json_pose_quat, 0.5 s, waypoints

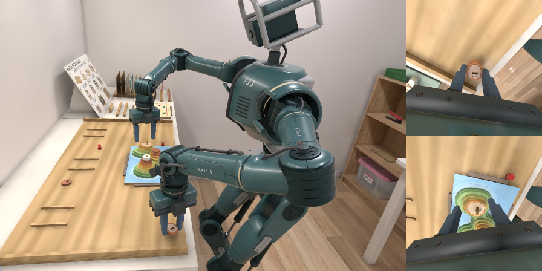R 453 -138 85, 0 0 -100, -91 -42 0, 58. L 361 321 40, 0 0 -100, -94 -35 0, 33. Base. Camera 404 874 574, -17 -89 -42, -99 14 9
{"right": {"position": [0.453, -0.138, 0.085], "rotation": [0.001, -0.844, 0.537, 0.000], "gripper": 0.058}, "left": {"position": [0.361, 0.321, 0.040], "rotation": [0.001, 0.822, -0.570, 0.002], "gripper": 0.033}, "base": [0.000, 0.000, 0.000]}

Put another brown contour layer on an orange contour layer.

{"right": {"position": [0.517, -0.272, 0.128], "rotation": [0.001, -0.843, 0.538, 0.001]}, "left": {"position": [0.395, 0.142, 0.088], "rotation": [0.000, 0.922, -0.387, 0.000], "gripper": 0.021}}
